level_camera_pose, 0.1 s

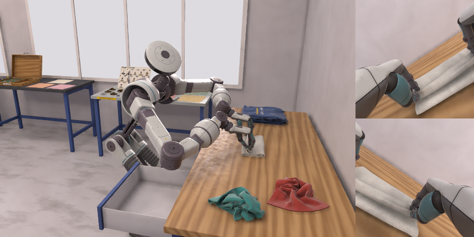R 439 735 1685, 35 93 -9, 90 -36 -23, 0, tips 21 47 154, 30 63 155, 7 64 155. L 490 734 1921, 36 93 -10, -90 37 24, 0, tips 21 -44 153, 31 -64 155, 5 -63 153. Base. Camera 1587, 0 31 95, 100 0 0
R610684671535593491590464477000t500500500i500500500m500500500 L623684730536593490410537524000t500500500i500500500m500500500 B500500500

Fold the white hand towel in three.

R611685671537592490589461477000t505536484i498476489m500488494 L624685730538592490411540524000t504464484i497526488m501509494
